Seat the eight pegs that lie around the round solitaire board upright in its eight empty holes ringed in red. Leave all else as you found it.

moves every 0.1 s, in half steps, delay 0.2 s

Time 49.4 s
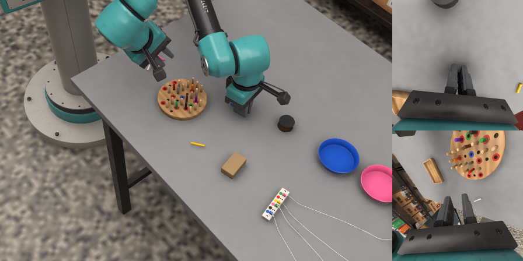C555 R489718463548582533433558454020 L540746444505600497439500421006

hold
L489486505496492505500
L477470512493484512500
L462442522488470522500
L444430531485458533500
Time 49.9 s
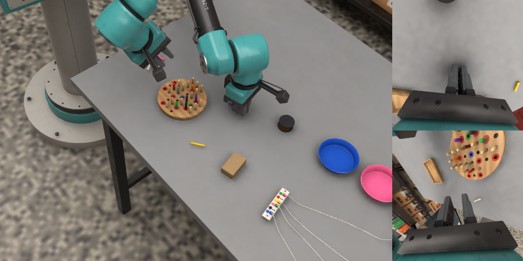C555 R489718463548582533433558454020 L538744444503600495442497419005

L430436540486448542500
L424460544489442550500
L420480546492442555500
L420490546496444557500
L420498546500446559500
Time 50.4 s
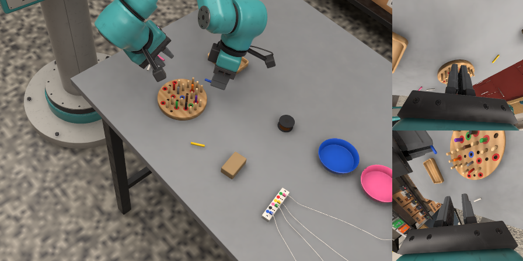C555 R489718463548582533433558454020 L521731454474594478488474404005

L420498546504448562500
L425498543507454560500
L431498537508460557500
L452500526506474543500
L470498517506486527500
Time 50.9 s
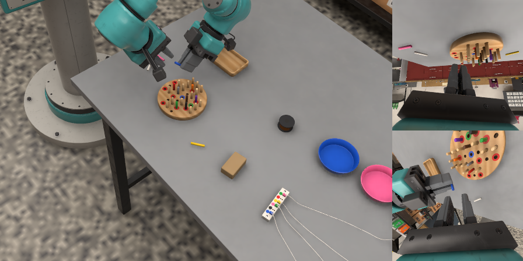C555 R489718463548582533433558454020 L498730467442570458549490414005

L485498510502494515500
L493500504502496506500
L498502501500498504500
hold
hold
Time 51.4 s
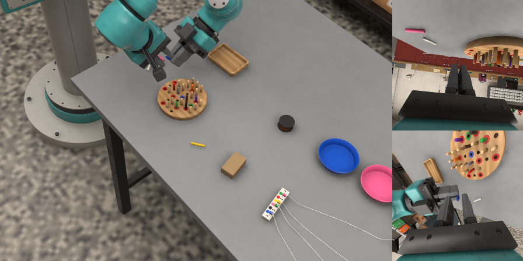C555 R489718463548582533433558454020 L493730470435562456556500417005

hold
R507510503498500504500
R514522507496500505500
R515522509
R509514506498500501500
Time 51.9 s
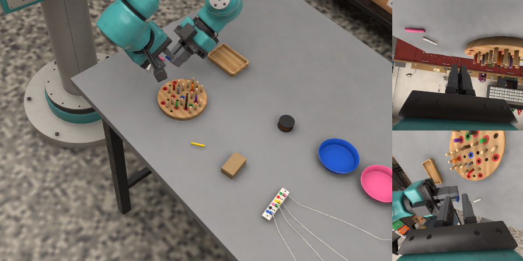C555 R491720464546583532431556453020 L493730470435562455556500417005

R505506504
hold
hold
R500500500500502500480
hold
hold
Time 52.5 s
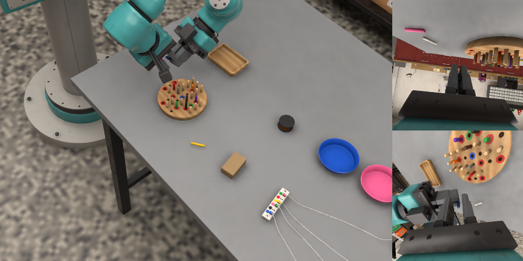C555 R492722465546583531431555453019 L493730470435562455556500417005

hold
hold
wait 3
L500500500500500500515
hold
hold
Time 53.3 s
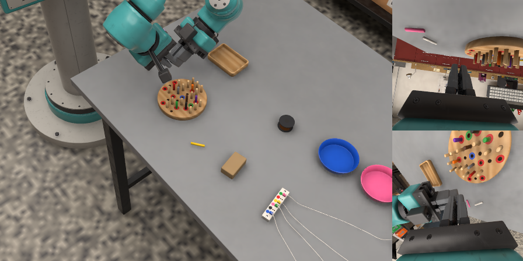C555 R492722465546583531431555453005 L493730470435562456556500417005

hold
R501500497499500503500 L509496499
R500500496498500504500 L526492500
R499498484492498510500 L547492492498500504500
R496496464485498521500 L560498476494500506500
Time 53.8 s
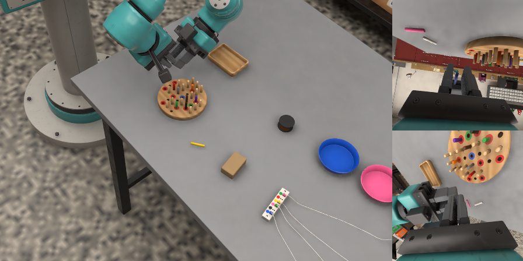C555 R492722465545584530430554453005 L494730470435562456556500417020

R497498447478500536500 L557506471494500506500
R496498431470500545500 L542506476
R497508428465500546500 L526504486499500503500
R498528437470500538500
R500544455479500530500
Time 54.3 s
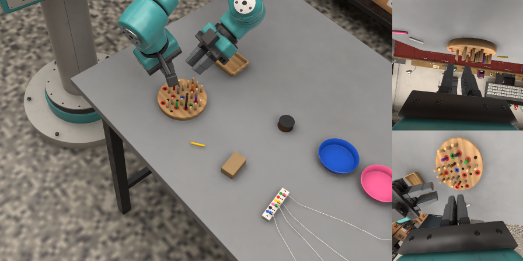C555 R491722452519597514420523445005 L508729464433558454556500417020

R499548477489500516500
R499538491494500506500
R498520497497500502500
R499508498
hold
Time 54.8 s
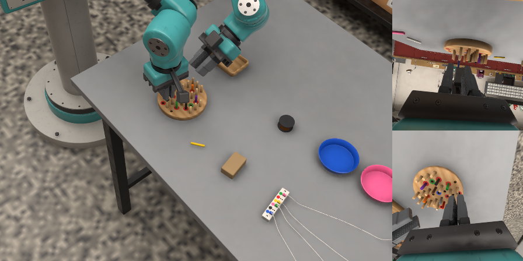C555 R491731444501600500418501443005 L508730464432557454556500417020

hold
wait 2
R500502500
hold
R500500500
hold
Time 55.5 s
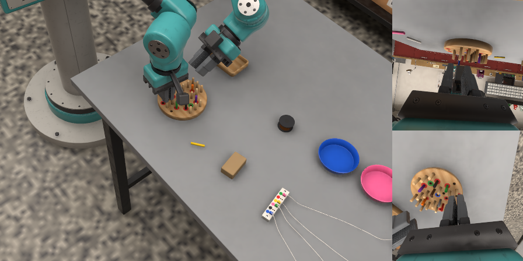C555 R491732444500600500418500443005 L508730464432557454556500417020

R500502500
R499506498
R497508499
R497508499
R500506500
R500506500
R500506500
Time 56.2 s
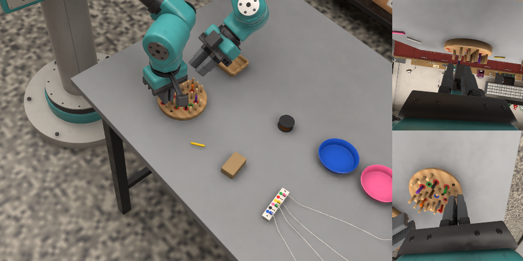C555 R490734443500600500418500443005 L508730464432557454556500417020

R500508500
hold
hold
hold
R500500500500500500515
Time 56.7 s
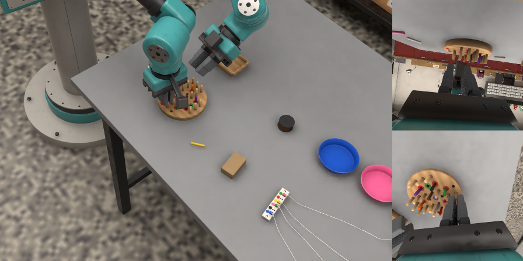C555 R490735443500600500418500443005 L508730464432557454556500417020

hold
hold
hold
hold
hold
